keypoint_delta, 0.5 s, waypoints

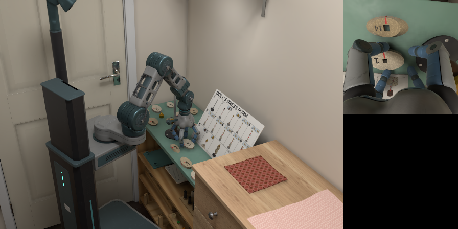R 71 1279 1934, 0 100 0, 25 0 97, 67, tips 0 -49 157, 37 0 156, 0 37 155, -51 0 158. Base. Camera 1300, 0 50 86, 100 0 0

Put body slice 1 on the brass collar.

R495406507505500520497500480t500512497i494500498m500494498r521500495 B500500500
